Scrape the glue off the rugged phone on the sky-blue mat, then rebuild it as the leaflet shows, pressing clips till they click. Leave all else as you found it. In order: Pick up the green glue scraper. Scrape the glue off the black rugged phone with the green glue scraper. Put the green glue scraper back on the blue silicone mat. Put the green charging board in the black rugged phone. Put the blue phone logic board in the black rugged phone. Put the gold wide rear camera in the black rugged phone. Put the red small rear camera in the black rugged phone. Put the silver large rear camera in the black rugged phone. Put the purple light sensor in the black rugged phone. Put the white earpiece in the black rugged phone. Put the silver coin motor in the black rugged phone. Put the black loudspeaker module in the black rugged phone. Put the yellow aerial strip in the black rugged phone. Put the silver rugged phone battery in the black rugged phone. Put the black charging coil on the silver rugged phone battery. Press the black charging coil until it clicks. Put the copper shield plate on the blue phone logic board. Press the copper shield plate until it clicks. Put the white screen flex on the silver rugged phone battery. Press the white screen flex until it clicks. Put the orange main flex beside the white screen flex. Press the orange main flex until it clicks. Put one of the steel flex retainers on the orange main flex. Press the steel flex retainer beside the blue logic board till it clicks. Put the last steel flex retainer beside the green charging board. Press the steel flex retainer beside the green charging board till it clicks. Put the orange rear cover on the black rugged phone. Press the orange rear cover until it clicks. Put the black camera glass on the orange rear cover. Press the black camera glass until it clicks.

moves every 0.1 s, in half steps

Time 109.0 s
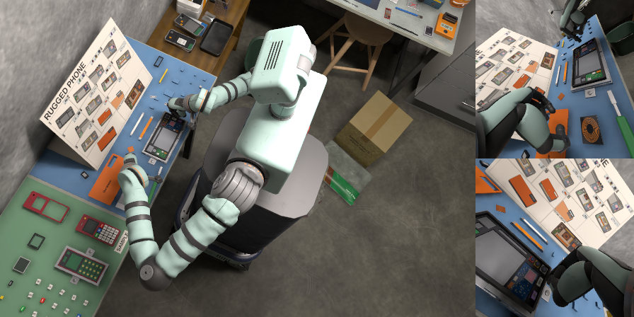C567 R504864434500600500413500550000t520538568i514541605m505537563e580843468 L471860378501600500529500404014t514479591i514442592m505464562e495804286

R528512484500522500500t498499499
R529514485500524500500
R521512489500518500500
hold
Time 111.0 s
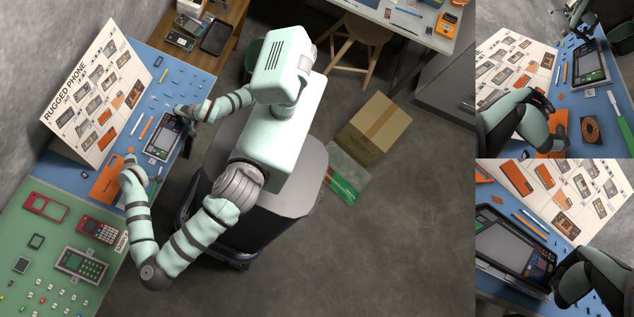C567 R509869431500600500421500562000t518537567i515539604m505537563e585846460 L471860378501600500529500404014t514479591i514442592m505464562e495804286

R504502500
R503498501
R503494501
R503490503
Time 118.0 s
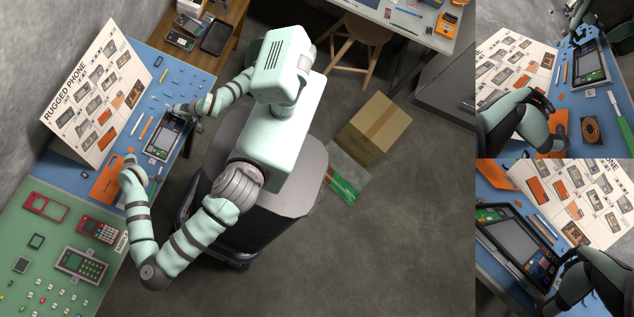C567 R508870432499600501408499539040t513502599i513574595m505537563e583841475 L471860378501600500529500404014t514479591i514442592m505464562e495804286

Rt500505494i500495496
Rt500505494i500495498
Rt500504496i500495500
Rt500505498i501495500
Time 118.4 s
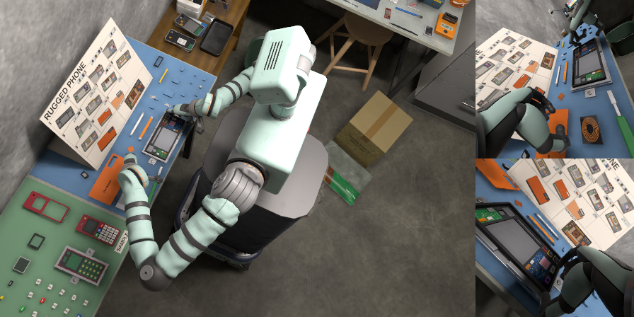C567 R508870432500600500408500539031t513509592i513567592m505537563e582841475 L471860378500600500529500404014t514479591i514442592m505464562e495804286

Rt501505499i501495500
Ri501495500
Rt501505500i501495500
Rt500504500i500495500
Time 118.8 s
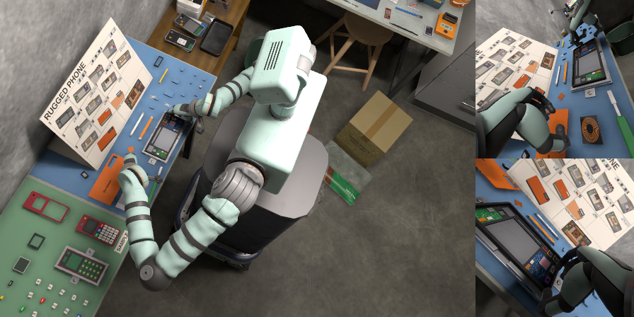C567 R509870432500600500408500539023t514513591i514561592m505537563e583841475 L471860378501600500529500404014t514479591i514442592m505464562e495804286

R502500499i500495500
R502502499t500502500i500495500
R502502499t501503500i501495500
R503502501t501504500i501495500
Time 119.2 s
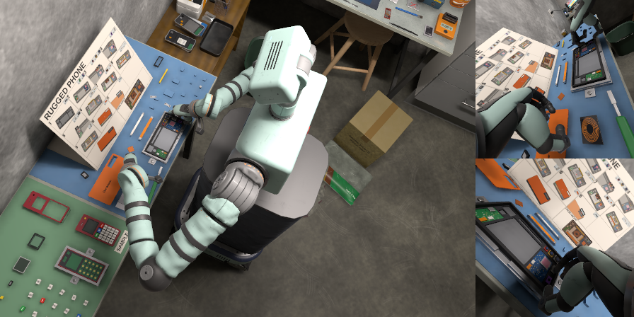C567 R508871432500600500408500539016t514518591i515555592m505537563e582841475 L471860378501600500529500404014t514479591i514442592m505464562e495804286

R503504501499500498500t501505500i501495500
R503506501t500505500i500495500
R503506501t500504500i500495500
R501508502t500504501i500495500
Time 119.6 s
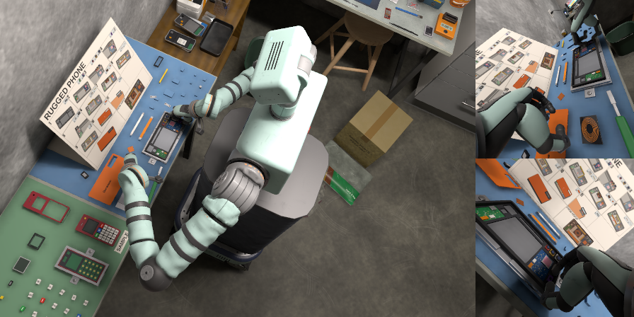C567 R509872432500600500408500539008t514523590i515550592m505537563e583841475 L471860378500600500529500404014t514479591i514442592m505464562e495804286

R501510502t501503501i501495500
R501510502t501504501i501495499
R501510502t501503502
Rt501503502
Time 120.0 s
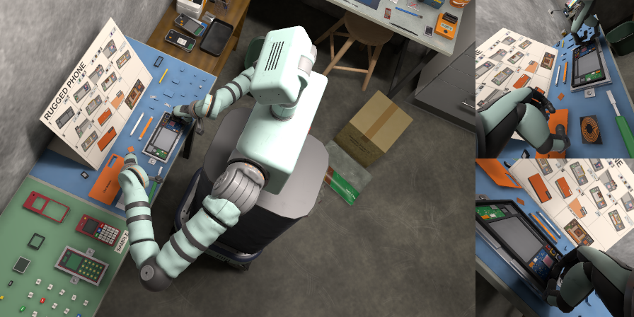C567 R509872432501600500408501539001t514527588i516544592m505537563e583841475 L471860378500600500529500404014t514479591i514442592m505464562e495804286

R501504502i500499500
R501498502t500502502
R501492502t500503502
R503486501t500504501
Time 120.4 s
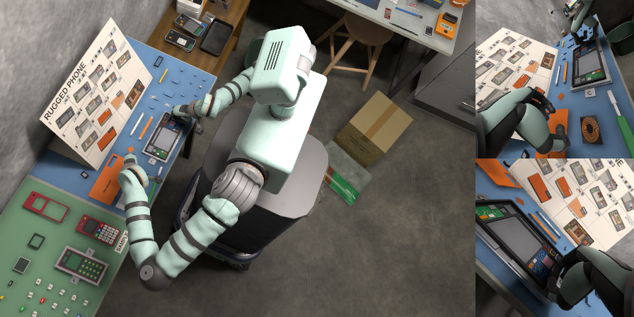C567 R508872432501600500408501539000t515531590i516543591m505537563e583842475 L471860378501600500529500404014t514479591i514442592m505464562e495804286

R504478500t500505500
R503478501t500505500
R502486499t500501499i500498499m500500499
Rt500501498i500496498m500500497
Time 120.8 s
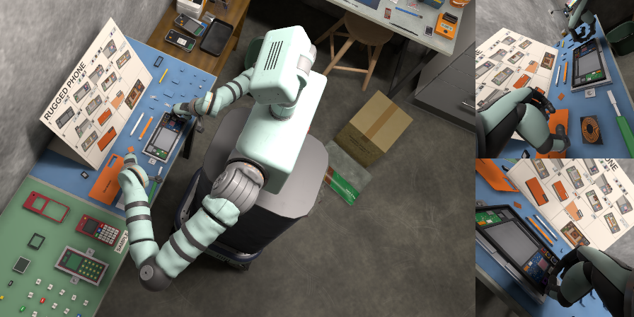C567 R509868432500600500408500539000t514534591i516544592m505537563e583842473 L471860378500600500529500404014t514479591i514442592m505464562e495804286

hold
Rt501502499m500500497
R503500501m500500498
R503510501m500500498e496494511
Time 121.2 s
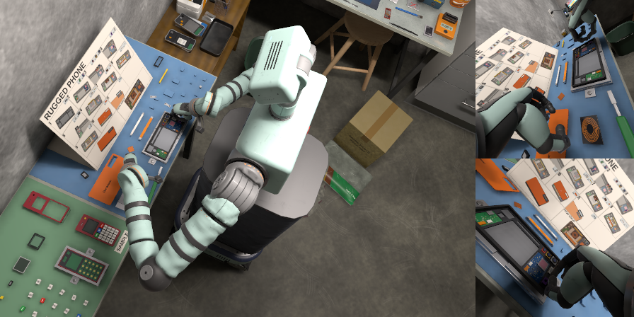C567 R509869432500600500408500539000t514533590i516542591m505537559e583842473 L471860378501600500529500404014t514479591i514442592m505464562e495804286

R501518502
R500514500
R503508501
R503506501t500502499i500498499
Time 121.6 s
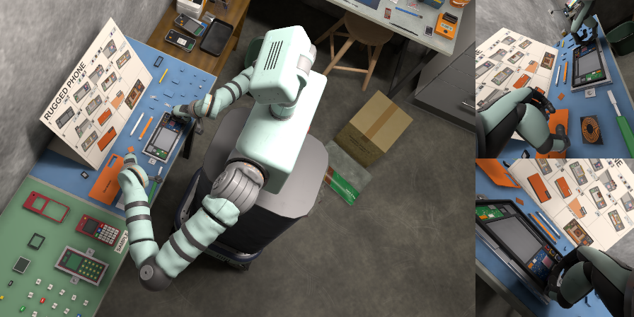C567 R508872432500600500408500539000t515533590i516542591m505537558e582841475 L471860378501600500529500404014t514479591i514442592m505464562e495804286

R503506501
R503508501t501508496i501493496
R503510501t503518488i504484487
Rt506526479i506478478m500500498
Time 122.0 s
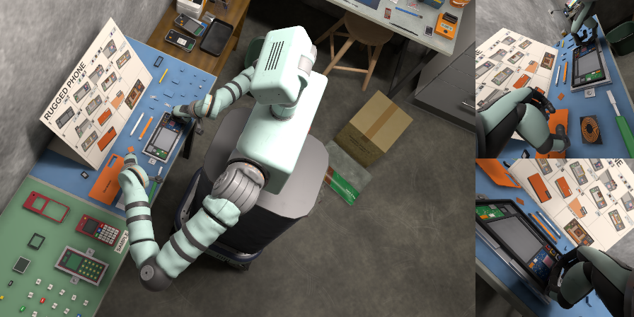C567 R508872432500600500408500539000t514534589i517541590m505537558e582841475 L471860378500600500529500404014t514479591i514442592m505464562e495804286

Rt506526479i505478478
R503502503m500500497
R503496503
R501490502t506526478i506477477m500500498
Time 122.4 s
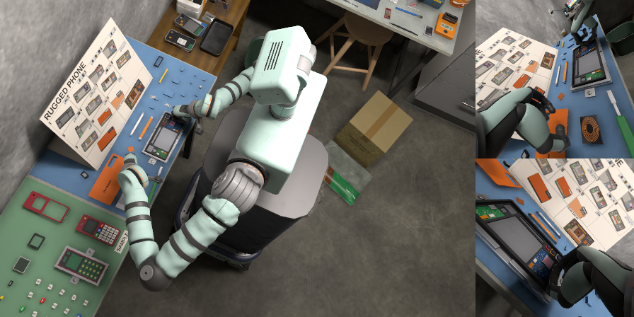C567 R508872432501600500408501539000t514535590i516541591m505537555e583841475 L471860378501600500529500404014t514479591i514442592m505464562e495804286

R503484501t505522484i505481483m500501498
R504480500t504515491i503487490m500501500
R503480501t503513491i502488491m500500501
R502486499i503488491m500500502
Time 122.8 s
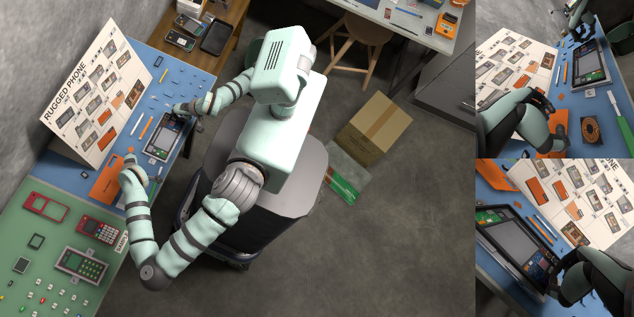C567 R509869432500600500408500539000t514535590i516541592m505537554e583842474 L471860378500600500529500404014t514479591i514442592m505464562e495804286

Rt504518488i503485487
Rt505521484i504482483m500500501
hold
Rt504517487i504485487m500500498
Rt503514490i503488490
Rt503511492i503491492m500500498
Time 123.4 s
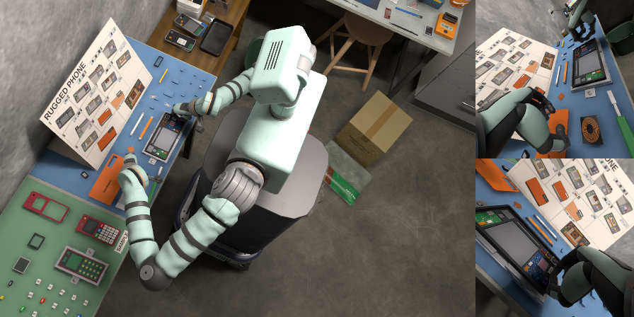C567 R509868432500600500408500539000t513535590i516542591m505537554e583842473 L471860378500600500529500404014t514479591i514442592m505464562e495804286

Rt502508494i502494494m500500498
Rt502506495i501495495m500500498
R501500502t501501498i501499499m500501498
R501508502t501499499i501501500m500501499
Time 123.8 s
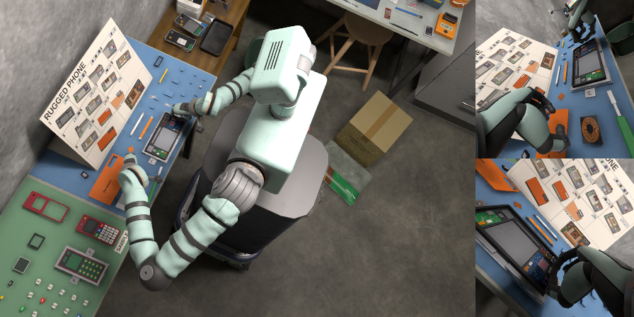C567 R508869432500600500408500539000t514534589i518542590m505538551e583842474 L471860378501600500529500404014t514479591i514442592m505464562e495804286

R503516501m500500502
R503514501m500499504e497494512
R503508501m500499504
R503506501t502510494i502490493m500499504
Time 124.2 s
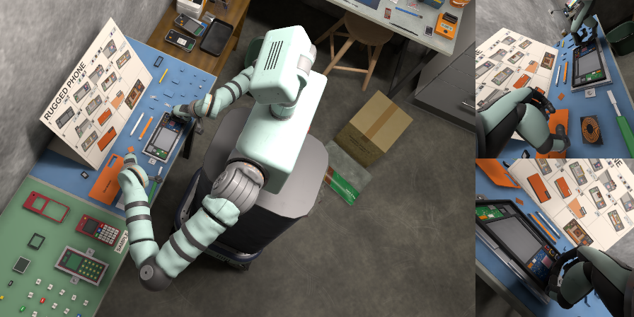C567 R508872432500600500408500539000t514534589i518543591m505537555e582841475 L471860378500600500529500404014t514479591i514442592m505464562e495804286

R503508501t504520485i504482484m500500502
R503508501t505522481i506481480m500501498
R503510501t504518486i505484486m500500498
R503512501t503514490i504487490m500500498
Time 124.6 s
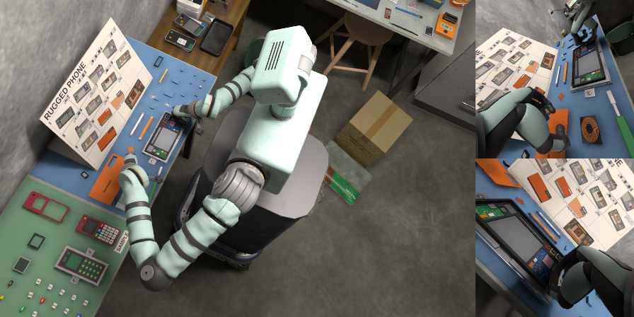C567 R508873432500600500408500539000t514535588i516543590m505537554e582841476 L471860378500600500529500404014t514479591i514442592m505464562e495804286

Rt502510493i503491493m500500498
R503514501t501506496i501495496m500500498
Rt501501500i502499500m500500498
Rt500497502i501502502m500501498
R503510501t501507496i502493496m500500501
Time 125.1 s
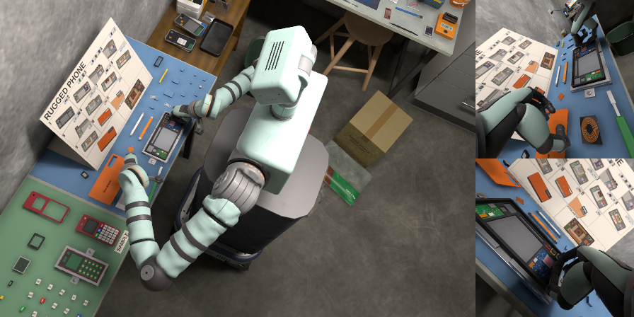C567 R508873432500600500408500539000t514535587i517543589m505538552e582841476 L471860378500600500529500404014t514479591i514442592m505464562e495804286

R503506501t504516487i504485487m500500502
R503498501t506521481i507481481
R503490501t505520483i506482483m500501499
R503482501t504516487i505485487m500500498
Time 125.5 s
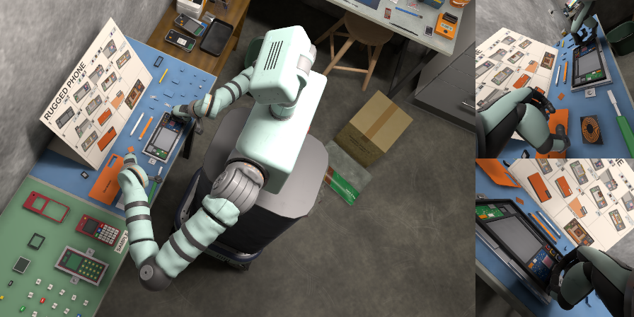C567 R508872432501600500408501539000t514535587i516543589m505538553e582841475 L471860378501600500529500404014t514479591i514442592m505464562e495804286

R504476500t503513490i504488490m500500498
R504476500t503509494i504491494m500501498
Rt502505497i503495497m500501498
R500494500t501500500i502499500m500501498
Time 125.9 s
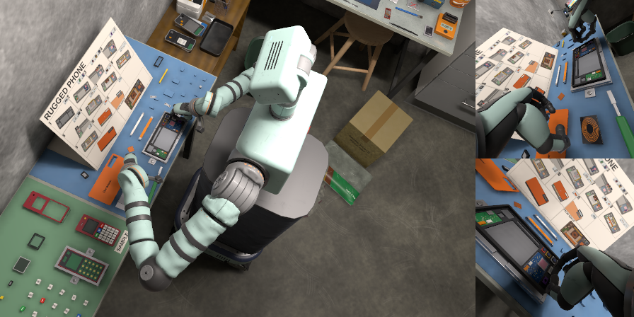C567 R509868432501600500408500539000t515535587i519543589m505539550e583842474 L471860378500600500529500404014t514479591i514442592m505464562e495804286

Rt500496501i500503502
Rt499496501m500499503
R503498503501498502500m500499504
R507498510501492502500t500497501i499502501m500499504
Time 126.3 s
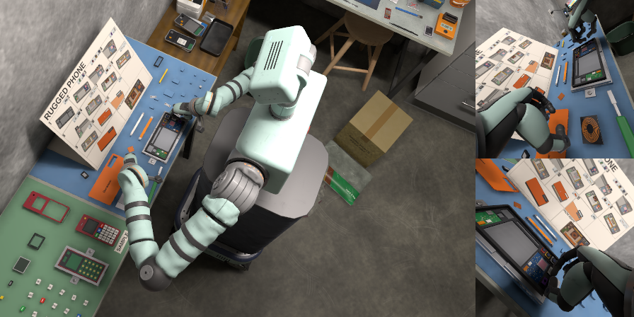C567 R509868433500600500408500538000t514531588i517546591m505538553e583842474 L471860378501600500529500404014t514479591i514442592m505464562e495804286

R511498521500484500500t500495502i499506502m500499505e503476551
R521498543499468498500t500493502i498509501m500498507
R528498564500452500500m500499507
R534498579500440500500t501497501i499503500m500500505
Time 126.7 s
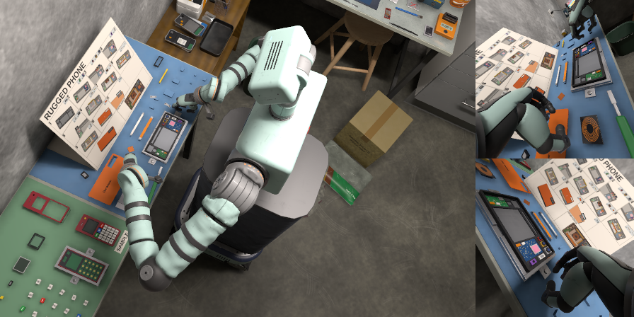C567 R513869443500600501401500511008t514525590i516554592m505536560e586831492 L471860378501600500529500404014t514479591i514442592m505464562e495804286

R540498587499434498500t501500500m500501503
R542496591497432499500
R542496591497432499500t500501500
R536496583500438500500i500499500
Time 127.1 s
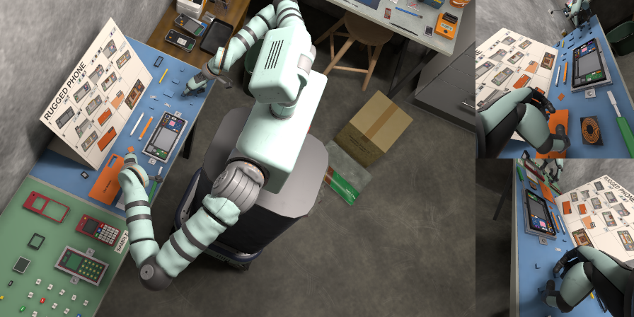C567 R521869460501600500406501466008t515525590i515554592m505537562e594801515 L471860379500600500529500404014t514479591i514442592m505464562e495804286

R529498572500446500500
R520502552497462499500t500501500
R512504534498478501500i499499499e478450510
R507502517500490500500
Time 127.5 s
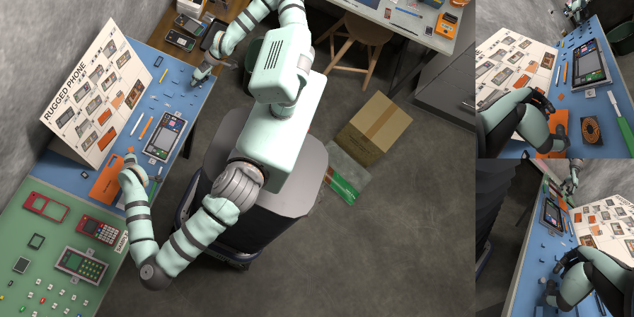C567 R526870472500600500420500440007t515526590i515553591m505537562e592783520 L471860379501600500529500404014t514479591i514442592m505464562e495804286

Ri500499500
hold
hold
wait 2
R501498497
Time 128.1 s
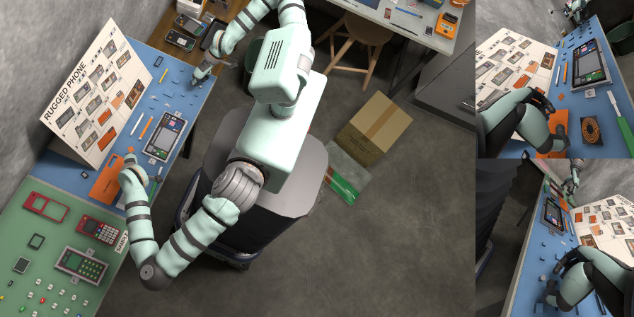C567 R526870473500600500420500439006t515526590i515552592m505537562e591781520 L471860379500600500529500404014t514479591i514442592m505464562e495804286

R500498496
hold
hold
hold
R504500498
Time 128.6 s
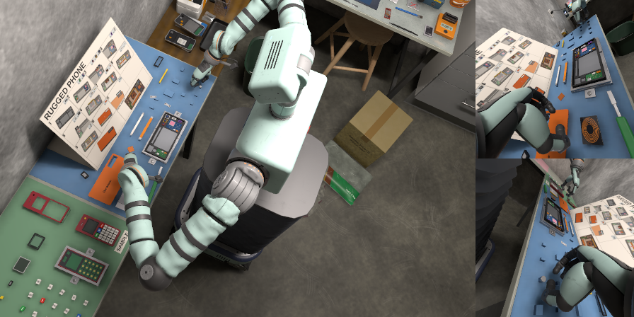C567 R526870472500600500420500439006t515526590i515552592m505537562e591782520 L471860379500600500529500404014t514479591i514442592m505464562e495804286

R503502497
R504506494
R505508496
R505510496501498502500
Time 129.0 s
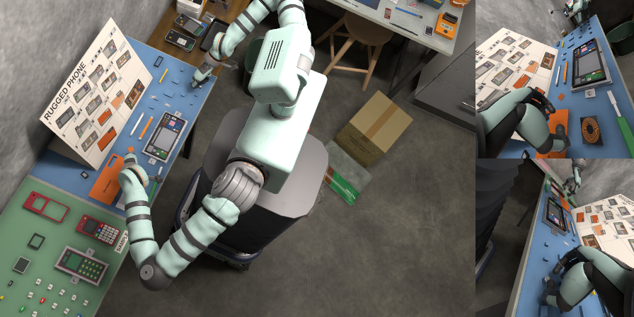C567 R526872471500600500421500439006t515526590i515552592m505537562e592783520 L471860379500600500529500404014t514479591i514442592m505464562e495804286

R503512497
R502508499
R502504499
R502500499
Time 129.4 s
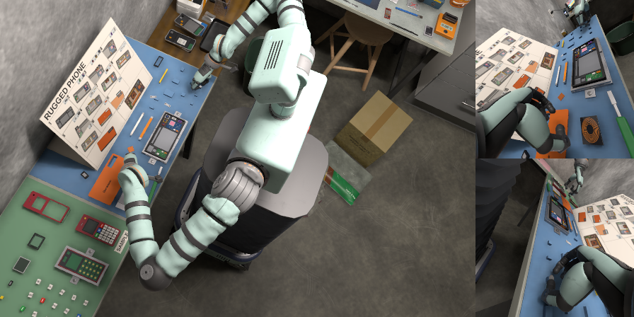C567 R527874471500600500421500439006t515526590i515552592m505537562e592785520 L471860379500600500529500404014t514479591i514442592m505464562e495804286

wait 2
Rt500501500i500497500
Rt500504500i500495500
Ri500495500
Rt500504500i501495500
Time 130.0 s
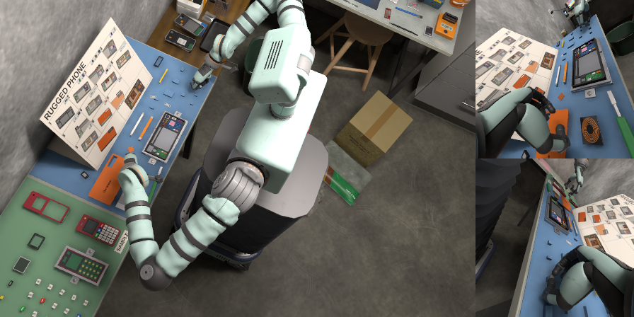C567 R527874471500600500421500439001t515529590i515548592m505537562e592785520 L471860379500600500529500404014t514479591i514442592m505464562e495804286

Ri501495500
Rt500499500i500498499
R502498499t500501499i500498498m500500498
R502492499t500503498i500497498m500500497
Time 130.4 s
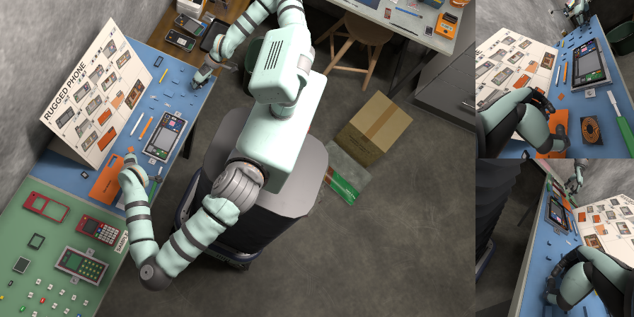C567 R527874471500600500421500439000t515528591i516546592m505537562e592785520 L471860378500600500529500404014t514479591i514442592m505464562e495804286

R501484497500502500500
R494476487500504500500m500500497
R486472473500508500500
R475480452500514500500
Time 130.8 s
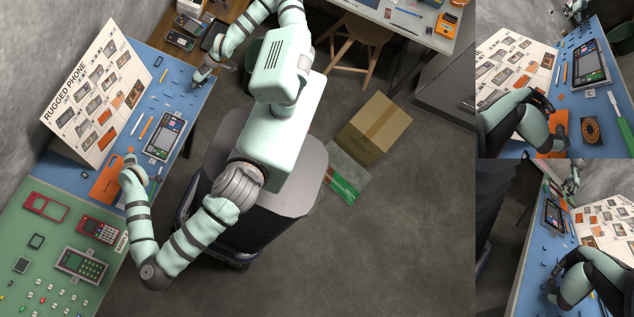C567 R525869469500600500419500441000t514529590i515546592m506537558e592786520 L471860379500600500529500404014t514479591i514442592m505464562e495804286

R467492434500518500500
R459496420500526500500
R454496413501534502500
R451496412501542502500
